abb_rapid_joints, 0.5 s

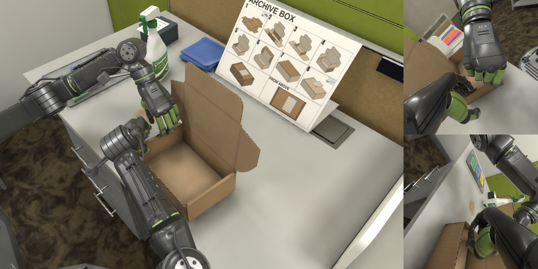R joints 77 5 -74 98 50 -68 -4, 465 153 73, 50 -3 -87, 8 100 2, 0, tips 17 41 105, 19 51 106, 6 45 63, -10 43 56, -22 42 51. L joints 66 37 -40 80 92 -95 -48, 522 191 87, 1 0 -100, -10 100 -1, 45, tips 15 -16 124, 21 -77 125, 4 -76 124, -12 -77 122, -28 -79 109. Torso joints 231. Base. Camera 273 -398 781, 37 54 -76, 83 -56 1
T_ROB_R: MoveAbsJ [76.8,5.3,-74.2,98.1,50.3,-68.0,-4.4], vmax, fine, tool0;
T_ROB_R: g_MoveTo 0.0;
T_ROB_R: Set_thumb [17.2,40.9,105.3];
T_ROB_R: Set_index [19.5,50.6,106.4];
T_ROB_R: Set_middle [6.5,44.9,62.9];
T_ROB_R: Set_ring [-10.0,43.0,55.7];
T_ROB_R: Set_little [-21.9,41.8,50.6];
T_ROB_L: MoveAbsJ [66.3,37.0,-39.8,79.8,92.4,-95.4,-48.2], vmax, fine, tool0;
T_ROB_L: g_MoveTo 44.9;
T_ROB_L: Set_thumb [14.9,-16.4,124.4];
T_ROB_L: Set_index [21.0,-76.9,125.4];
T_ROB_L: Set_middle [3.9,-75.8,123.6];
T_ROB_L: Set_ring [-12.2,-77.2,121.5];
T_ROB_L: Set_little [-28.0,-78.9,109.4];
Set_torso [230.8];
Set_base [0.0,0.0,0.0];

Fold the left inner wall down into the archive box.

T_ROB_R: MoveAbsJ [76.0,5.5,-75.4,97.8,49.9,-68.0,-4.7], vmax, fine, tool0;
T_ROB_R: Set_thumb [20.2,58.7,94.2];
T_ROB_R: Set_index [23.2,33.8,94.8];
T_ROB_R: Set_middle [6.4,44.6,63.0];
T_ROB_R: Set_ring [-10.1,43.2,55.6];
T_ROB_R: Set_little [-21.5,41.8,50.5];
T_ROB_L: MoveAbsJ [65.0,37.2,-40.3,79.3,91.7,-95.0,-49.2], vmax, fine, tool0;
T_ROB_L: g_MoveTo 45.6;
T_ROB_L: Set_thumb [15.0,-16.5,124.4];
T_ROB_L: Set_index [20.9,-76.8,125.5];
T_ROB_L: Set_middle [3.9,-77.7,125.8];
T_ROB_L: Set_ring [-12.2,-76.8,121.3];
T_ROB_L: Set_little [-28.0,-79.0,109.4];
Set_torso [230.0];
